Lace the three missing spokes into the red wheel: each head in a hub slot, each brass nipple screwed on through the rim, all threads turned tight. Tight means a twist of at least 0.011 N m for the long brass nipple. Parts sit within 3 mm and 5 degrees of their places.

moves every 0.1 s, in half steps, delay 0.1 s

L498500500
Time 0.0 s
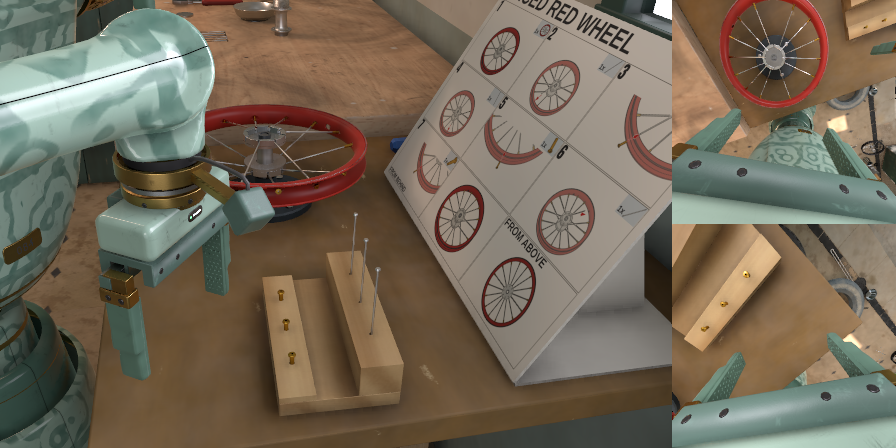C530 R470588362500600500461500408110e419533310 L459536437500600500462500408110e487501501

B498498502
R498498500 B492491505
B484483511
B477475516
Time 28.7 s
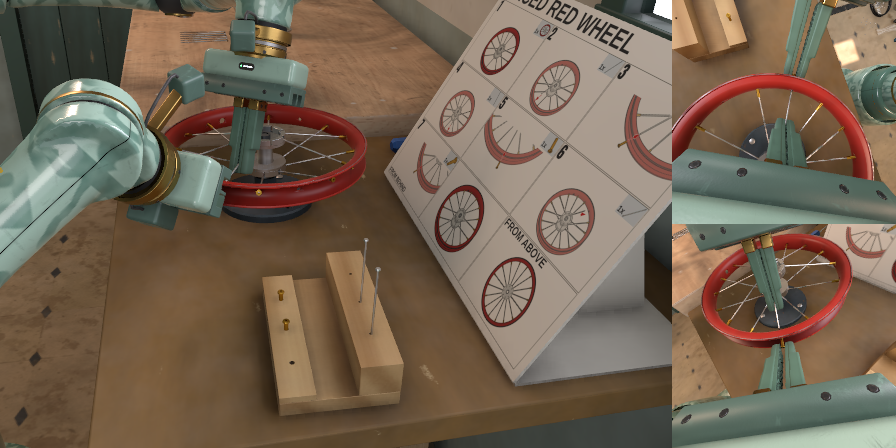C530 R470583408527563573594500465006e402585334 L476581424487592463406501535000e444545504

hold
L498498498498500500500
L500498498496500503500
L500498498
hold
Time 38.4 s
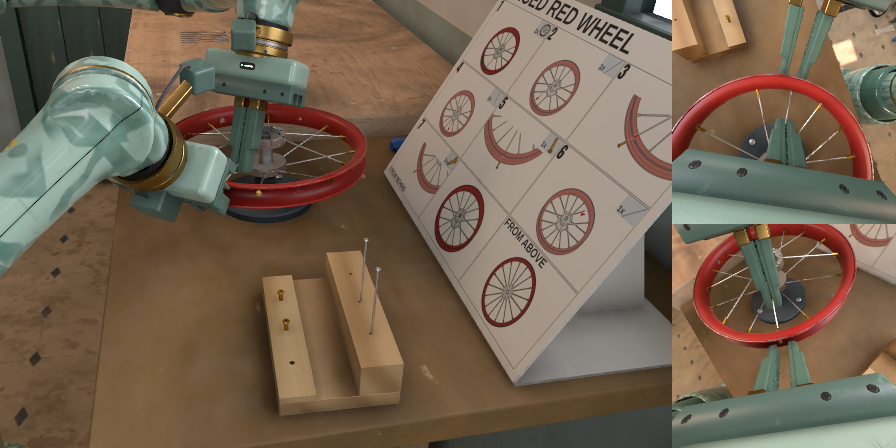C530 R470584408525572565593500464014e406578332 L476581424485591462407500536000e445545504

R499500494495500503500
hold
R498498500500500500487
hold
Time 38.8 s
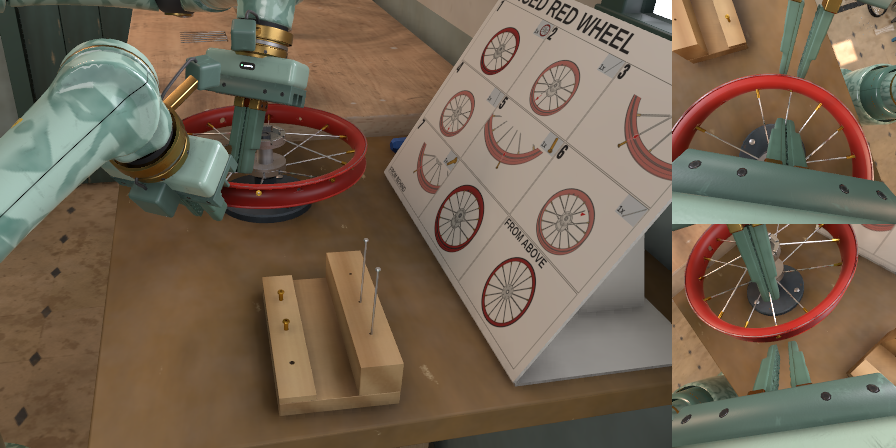C530 R470584407522577560593501464014e408574331 L476581424485592462407500536000e444545504

hold
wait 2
R498500502
R501498504
R501498506
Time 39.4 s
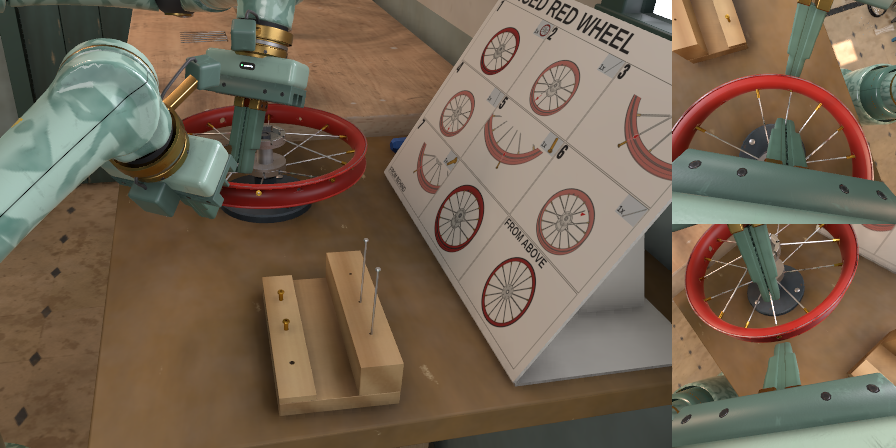C530 R469584407522577560593501464000e408574331 L476581424485592462407500536000e444545504

R501496506
R501496506
R502494508
R501494506
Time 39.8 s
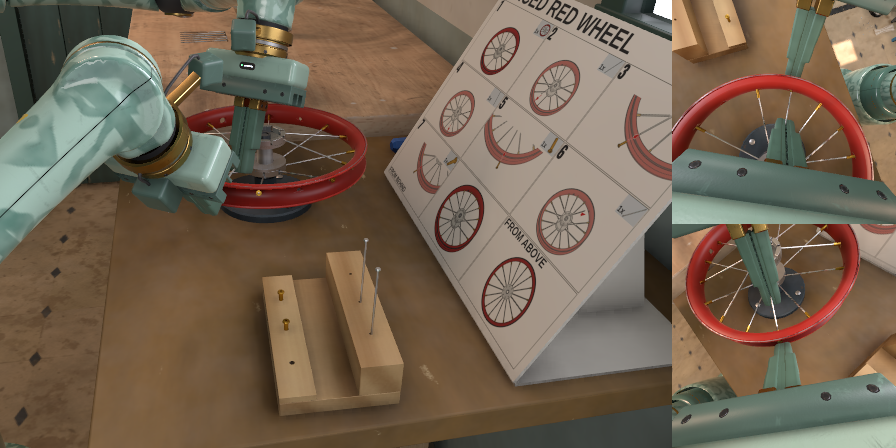C530 R470584408522577560593501464000e409574333 L476581424485592462407500536000e445545504

R501494506
R501494506
hold
R500496502
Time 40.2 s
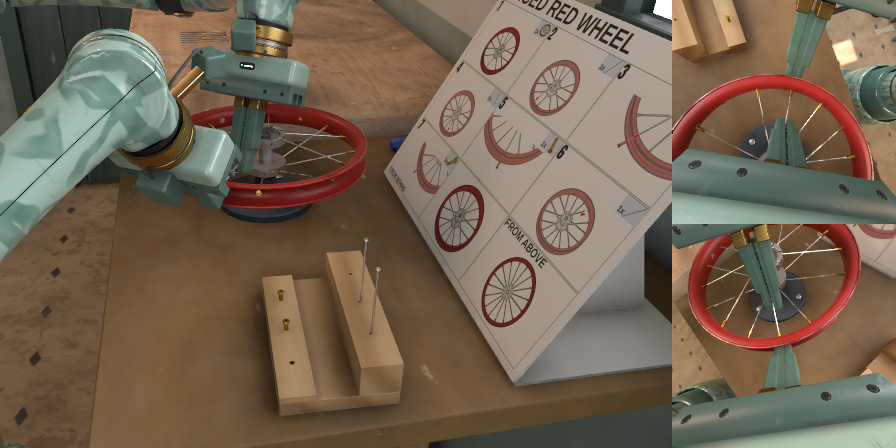C530 R470583410522577560593501464000e410573334 L476581424485592462407500536000e444545504

R501496504
hold
L498500498
hold
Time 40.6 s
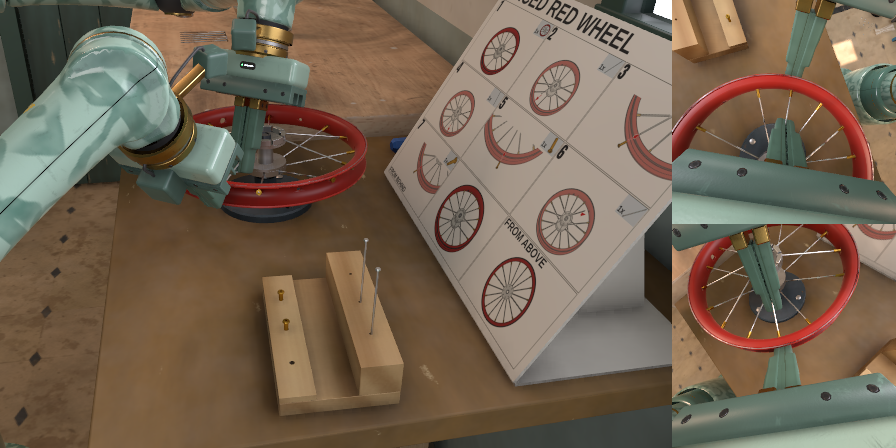C530 R471582410522577559593501464000e410573334 L476580424486592463407500536000e445545504

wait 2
R498500500
R498500498
R496502493
R493502485
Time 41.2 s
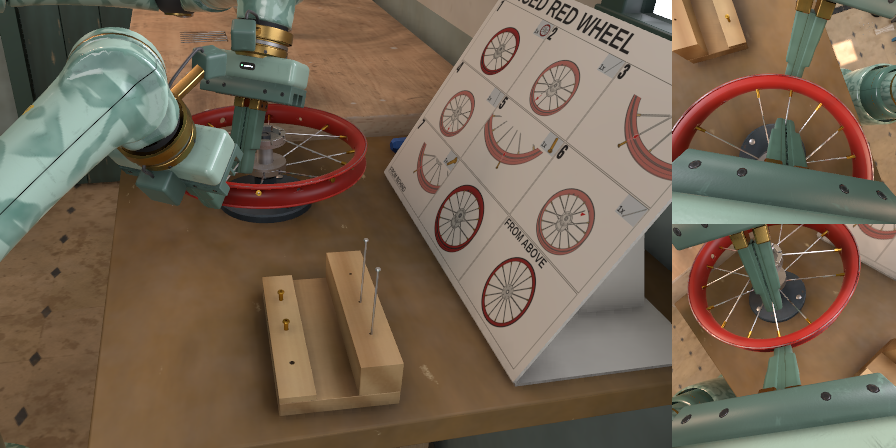C530 R470583410522577560593501464000e410573334 L476581424485592462407500536000e444545504

R492500479
R491498477498498500510
R493488483494498501508
R494478491491500504500
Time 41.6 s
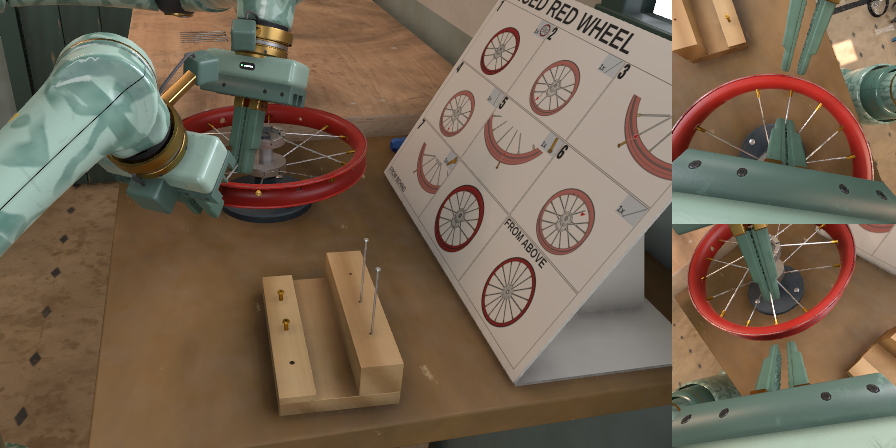C530 R469583405522578559594501465008e409573331 L476581424485591462407500536000e444545504

R501466506485500505504
R506462519479500508500
R510466531475500509500e544416536
R514476538475500509500e540414549
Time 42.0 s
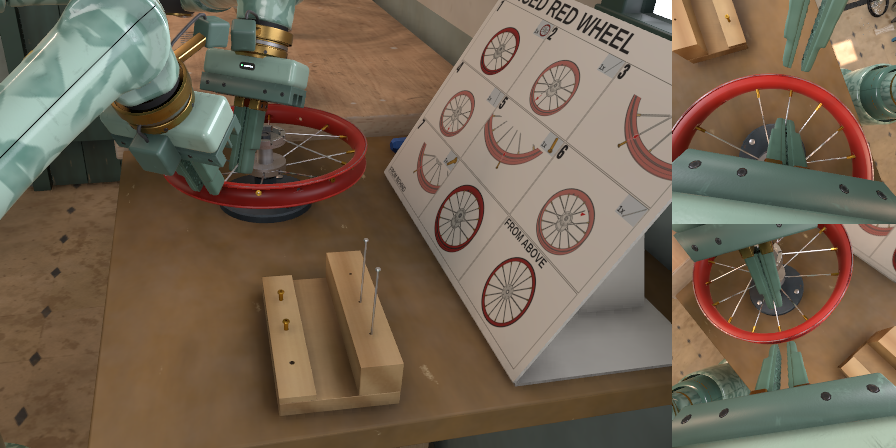C530 R470576408518585549594501465010e414564333 L476581424485591462407500536000e444545504

R516488540477500509500
R514496538479500508500
R509502527485500505500
R506502517492500502500
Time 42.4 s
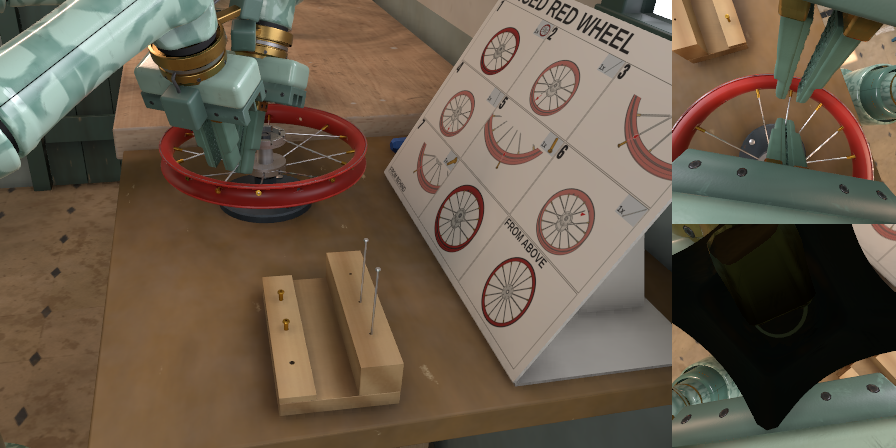C530 R473574416512593534594501465010e421548345 L476581424485591462407500536000e444545504

R501502506496500501500
hold
hold
R500502500
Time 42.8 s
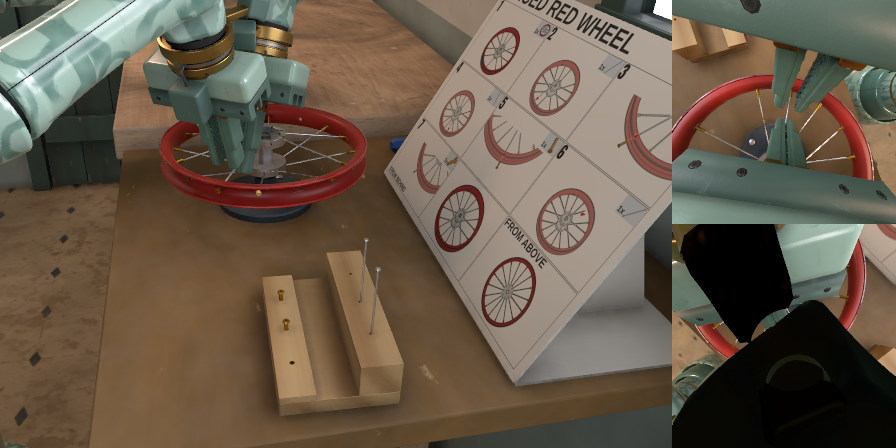C530 R473574417511594531594501465010e422546349 L476581424485591462407500536000e444545504

R498508500502500498500
R496516501
R496520499502502500500
R496520499502502500500
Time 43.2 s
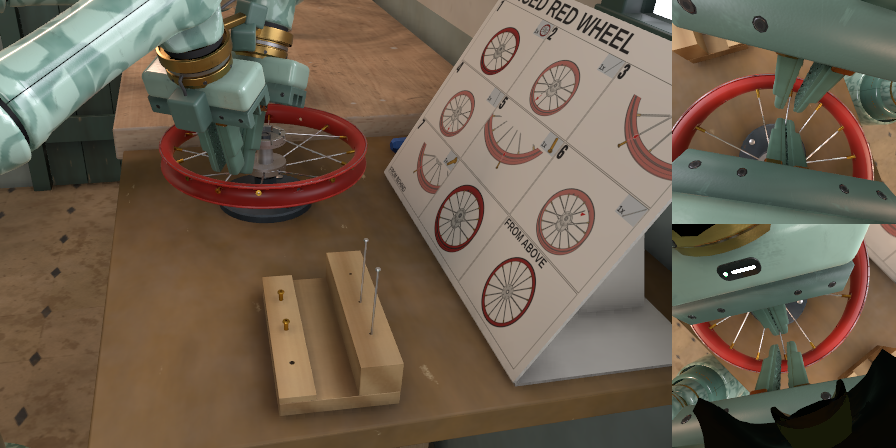C530 R473577417512594532593500464010e421547348 L476581424485591462407500536000e444545504

R498518500
R498516500e499502494
R498514500e501496494
R500506500
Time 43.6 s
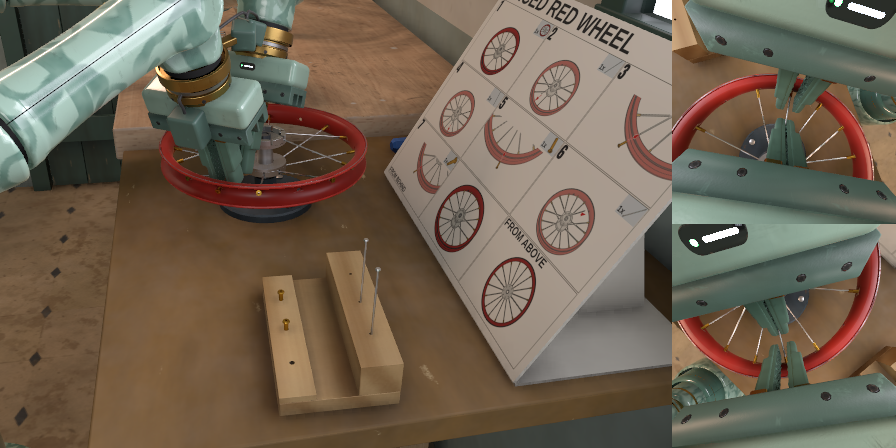C530 R473581417513594532593500464010e421550347 L476581424485591462407500536000e444545504

R500502500
R500500500
R498500500500500500490
hold
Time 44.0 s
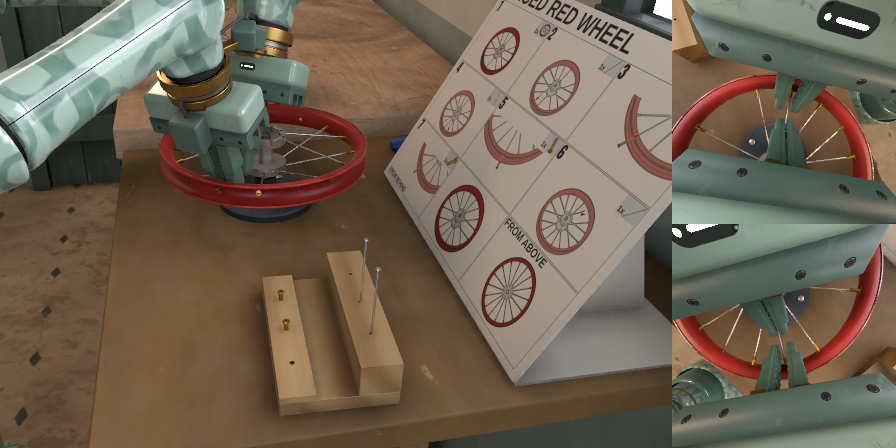C530 R473582418512594532593500464006e421550347 L476581424485591462407500536000e445545504

hold
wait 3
L498498498500500500510
hold
hold
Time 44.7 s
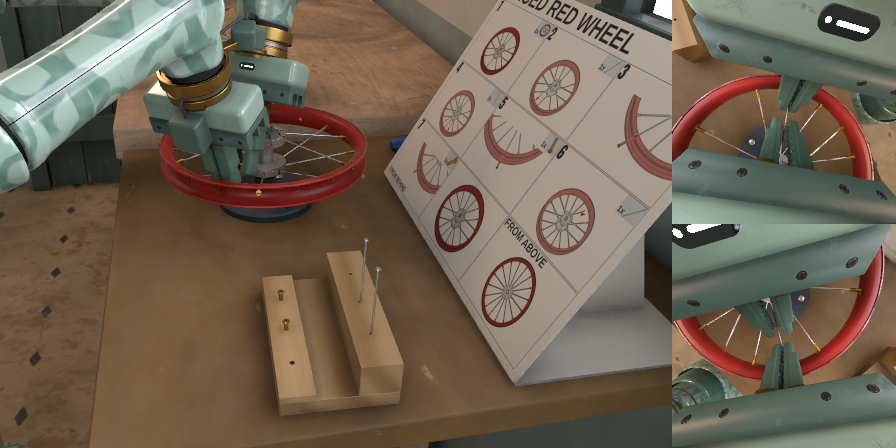C530 R473582418512594532593500464003e421550347 L475581424485591462407500536010e445545504

L500500500
L498498500504496511500
L496496501513490534500
L496496501522486557500
L495498503529482574500
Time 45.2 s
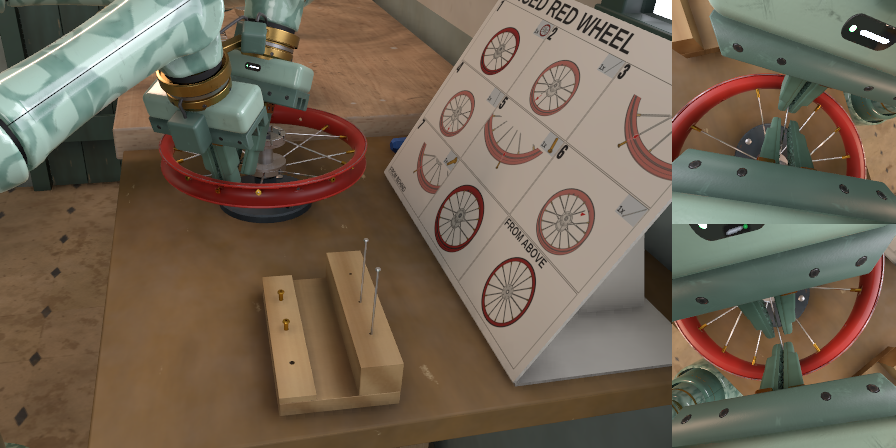C530 R473582418513594532593500464003e421550347 L475580424476591465406488533010e446544500

L492496502529482572500
L494494501524486558500
L496494501516490540500
hold
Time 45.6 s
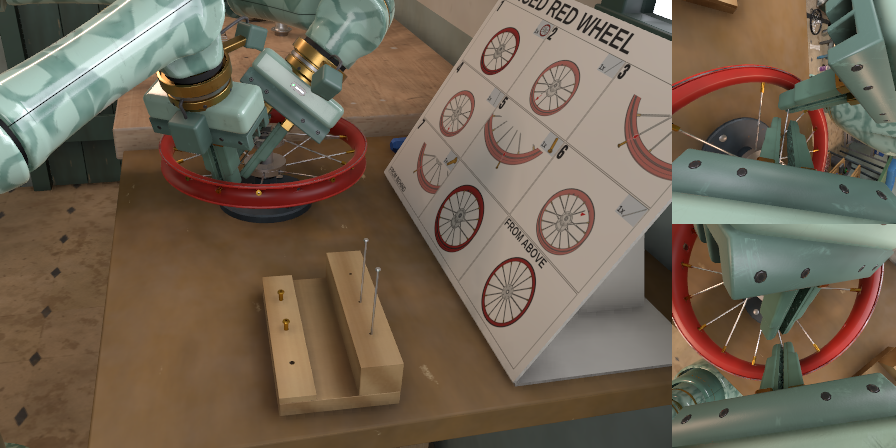C530 R473582418512594532593500464003e421550347 L474580424437574476423439515010e452539482

hold
hold
hold
L498498500498498500490
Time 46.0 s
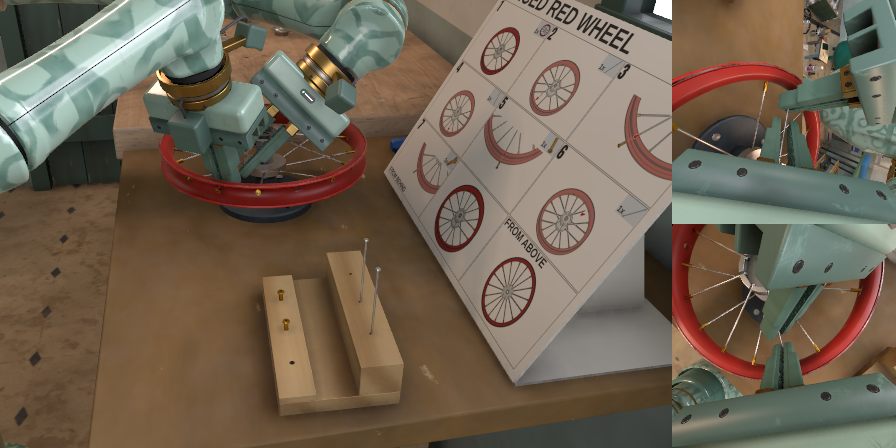C530 R473582418512594532593500464003e421550347 L474579424432569477427432512010e452539479

hold
hold
hold
L500498500499502496500
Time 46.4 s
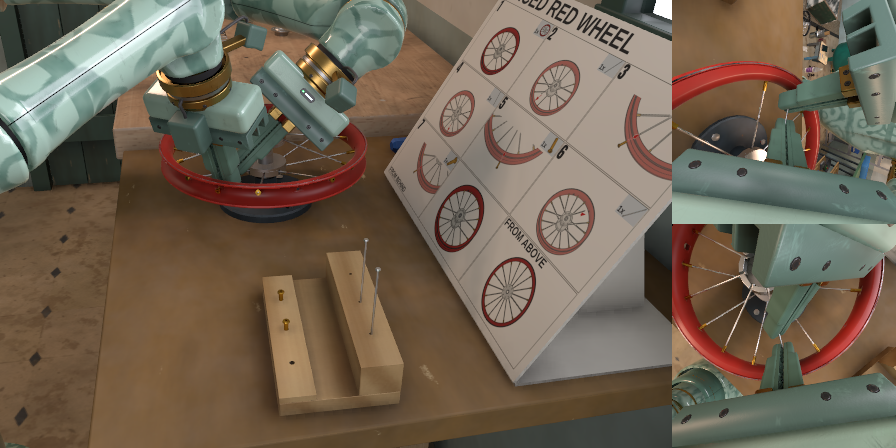C530 R473582418512594532593500464003e421550347 L474579424432569476427432512000e452539479

L500500500495504487500
L500500500491506473500
L502502498486510462500
L502502498482512453500
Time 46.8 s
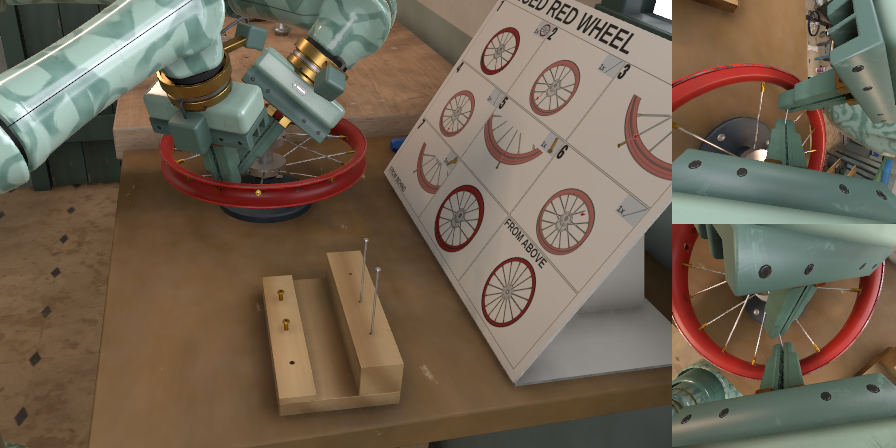C530 R473582418512594532593500464003e421550347 L474580424441577475419444517000e451539484

L504502497480512449500
L504500497480512449500
L504500497480512449500
L503500495480514449500
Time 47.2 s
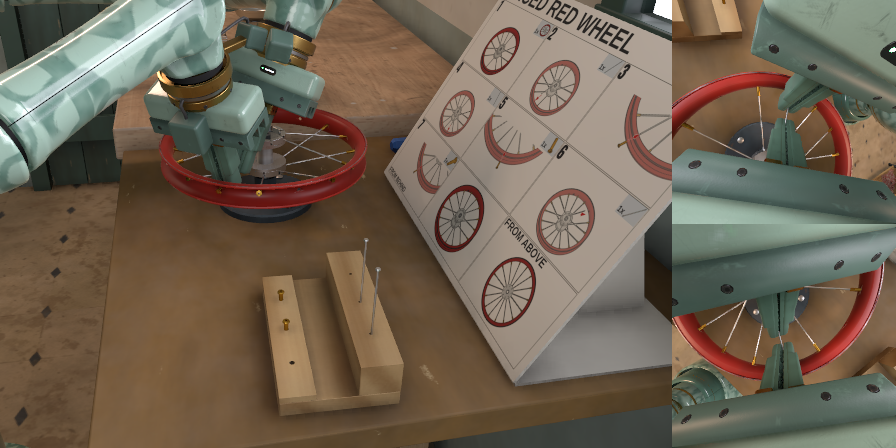C530 R473582418512594532593500464003e421550347 L475580424471590466407481530000e448542497

L503500495481514449500
L503500495481512449500
R498498500 L501498496480512451500
L501498496480514451500
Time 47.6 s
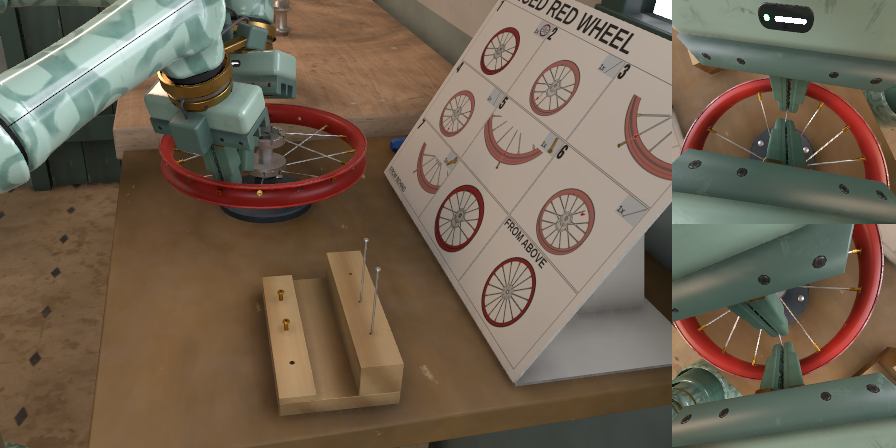C530 R473582418512594532593500464003e421550347 L476580424503589455411523539000e442546509

L501498496481514449500
L501498496481512449500
L501498496483510458500
L499498496487508468510
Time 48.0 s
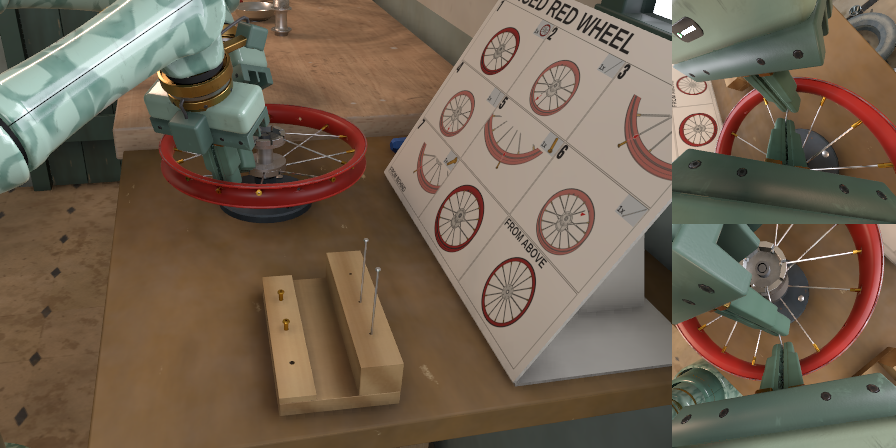C530 R473582418512594532593500464003e421550347 L477580423530575441430559540000e433551520

L497500496494506483500
L497500496
L502500500500500500500
hold
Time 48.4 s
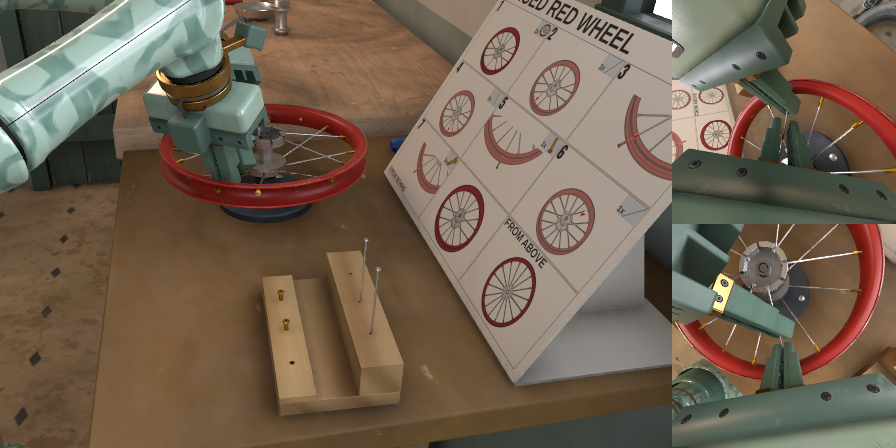C530 R473582418512594532593500464003e421550347 L477579423536569437439568540010e430553523

hold
L498500500
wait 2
L501502504513490534500
L499504506526482570500
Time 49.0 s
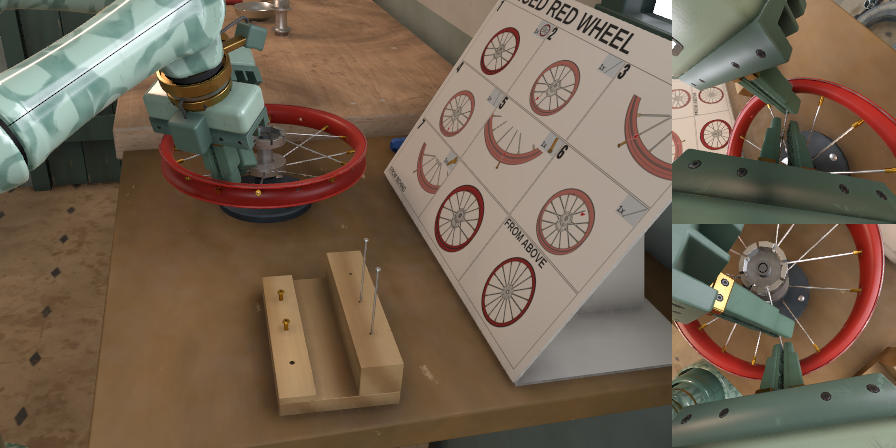C530 R473582418512594532593500464003e421550347 L477580423534571438436566540010e430553523

L493504504535478593500
L488502502541476602500
L486496503544476605500
L486492503542476606500
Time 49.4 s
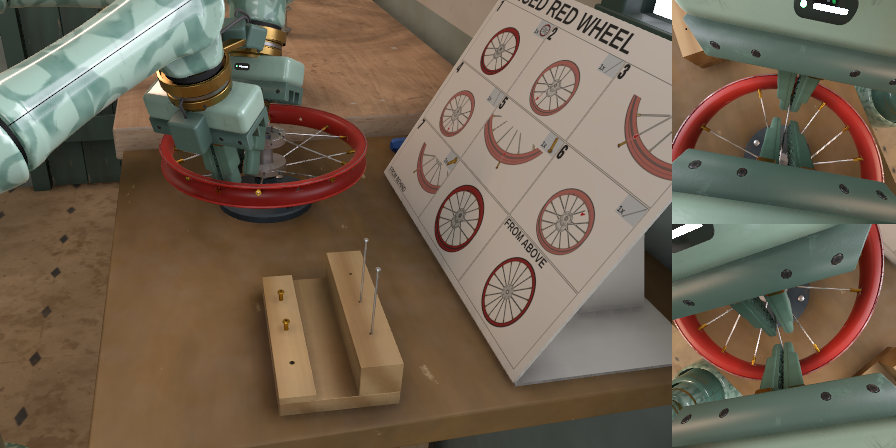C530 R473582418513594532593500464003e421550347 L476581424484591462406498535010e443546507

L488492502538478596500
L492492500532480579490
L495492497519488545500
L500496498505496513500
